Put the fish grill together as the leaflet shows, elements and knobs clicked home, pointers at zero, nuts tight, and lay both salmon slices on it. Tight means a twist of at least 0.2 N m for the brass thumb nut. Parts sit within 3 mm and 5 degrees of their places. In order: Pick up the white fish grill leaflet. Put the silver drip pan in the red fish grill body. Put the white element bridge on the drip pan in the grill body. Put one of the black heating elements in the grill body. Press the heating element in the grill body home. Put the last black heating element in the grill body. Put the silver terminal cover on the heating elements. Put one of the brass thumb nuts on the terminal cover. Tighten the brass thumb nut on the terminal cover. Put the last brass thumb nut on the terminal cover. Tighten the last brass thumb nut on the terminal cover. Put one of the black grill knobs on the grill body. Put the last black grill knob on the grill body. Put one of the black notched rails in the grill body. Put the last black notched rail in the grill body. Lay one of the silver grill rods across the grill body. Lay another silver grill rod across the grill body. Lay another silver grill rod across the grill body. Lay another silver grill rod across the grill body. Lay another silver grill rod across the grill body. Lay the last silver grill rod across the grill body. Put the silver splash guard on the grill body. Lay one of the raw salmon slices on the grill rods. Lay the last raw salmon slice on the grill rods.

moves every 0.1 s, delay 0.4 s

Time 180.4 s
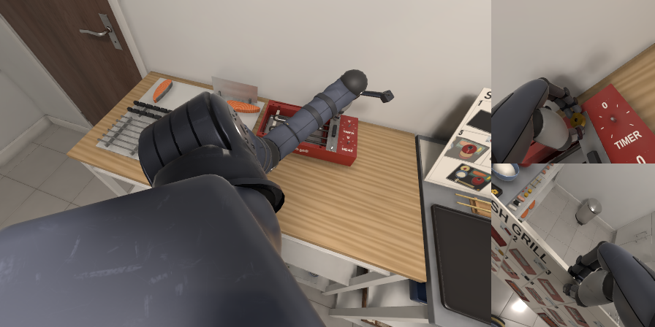C556 R619581169481598509589521460000t516539624i522554625m505550626r488546621l473550609e554507116 L586644397499600500466500406018t515470624i524437625m506438624r490460562l479461556e513619331 E573556

Rt499515495m500495498 L500500500500516500500m500509496l500499498
L500500500500526500500
L501500500499529500500
L501500500499525499500t499479493i499512496r500499499l500499499
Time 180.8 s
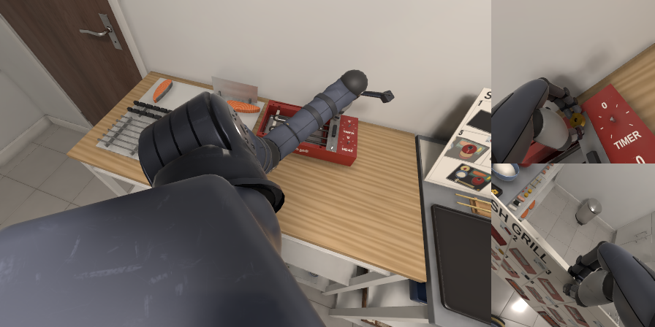C556 R619581169481598509589521460000t516539624i522554625m505550626r488546621l473550609e554507116 L586644397499600500466500406017t514469624i523437625m506438625r490460559l479461554e513619331 E573556

L502500499500514499500
Lt494479493m501507497r500499499l500499499
Lt492479492r499499499
hold
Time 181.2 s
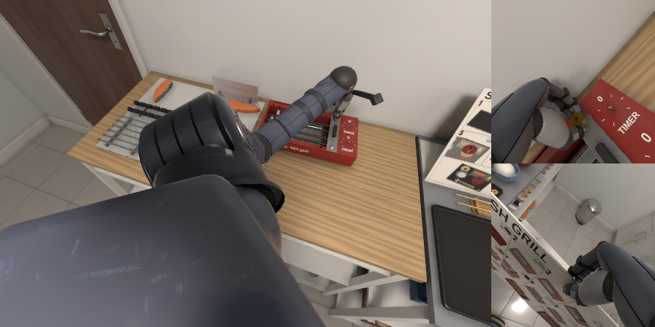C556 R619581169481598509589521460000t516539625i522554625m505550626r488547621l473550609e554507116 L586644397499600500437499422016t520468624i523436625m505439624r490459557l479460552e507617335 E573556

L503500498500505500500
L503500498499518500500t491479492r500499500
L503500498499523499500
L503500498500514499500t489479492
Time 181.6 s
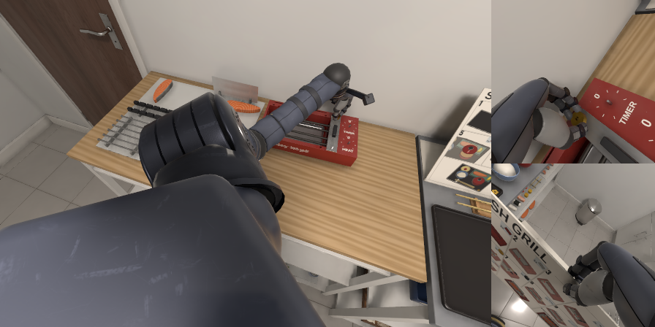C556 R619581169481598509589521460000t516539625i522554625m505550626r488547621l473550609e554507116 L586644397499600500429500430015t521468624i524437625m505440624r490458556l478458551e505617337 E573556

hold
L503499497500502500500t487479492m501505498
hold
hold
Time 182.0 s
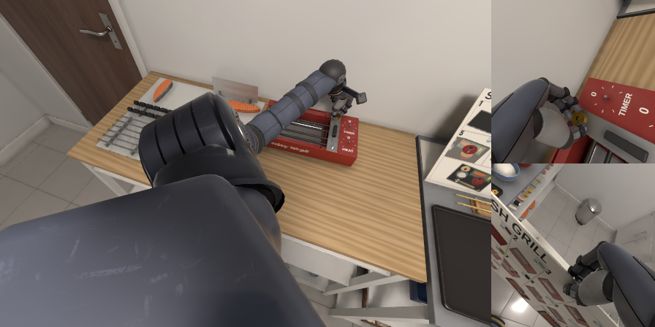C556 R619581169481598508589521460000t516539625i522554625m505550626r488547621l473550609e554507116 L586644397499600500416500445015t522469624i524436625m505441624r490457556l478458551e503615339 E573556

L500500500500500500500
hold
L501500499
hold
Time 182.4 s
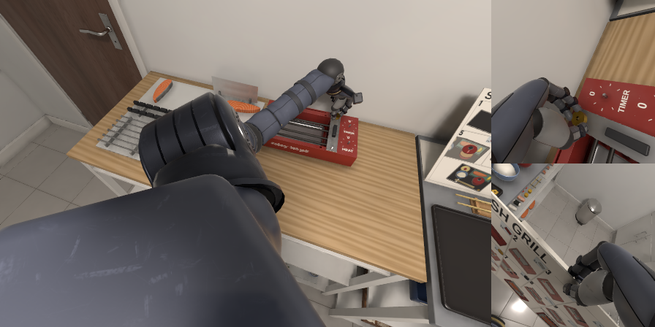C556 R619581169481598508589521460000t516539625i522554625m505550626r488547621l473550609e554507116 L586644397499600501414500448015t522469624i524436625m505441624r490457556l478458551e503614340 E573556

L500500500500500500500
hold
hold
hold
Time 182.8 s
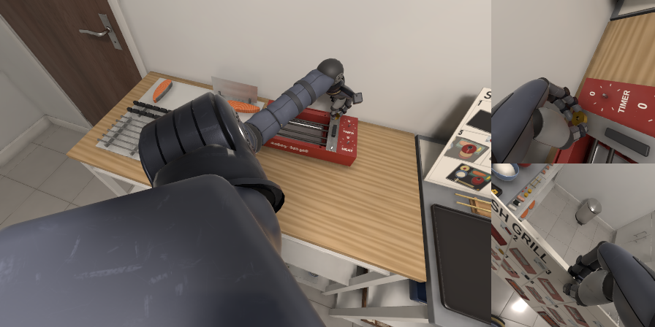C556 R619581169481598509589521460000t516539625i522554625m505550626r488547621l473550609e554507116 L585644398499600501415500447015t522469624i524436625m505441624r490457556l478458551e502614340 E573556

L500500500500500500500
hold
hold
hold
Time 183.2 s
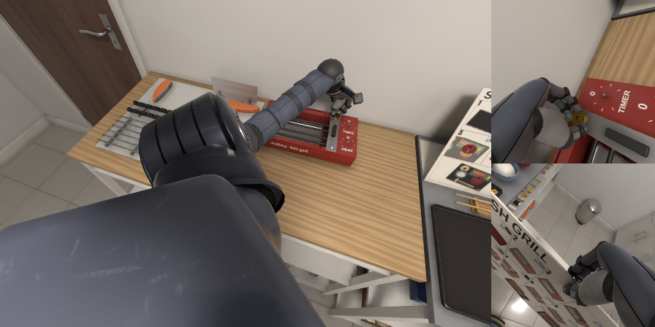C556 R619581169481598509589521460000t516539625i522554625m505550626r488547621l473550609e553507116 L585644398499600502415500447015t521469624i524436625m505441624r490457556l478458551e502614340 E573556

L501500499498489499500t493481494i498511497m501504498
L503500498498478499500t494491498i499505499m501502499
L503500498500483499500t501500500i500499500m499500500
L503500498500494500500t502501500i500498500m500499500
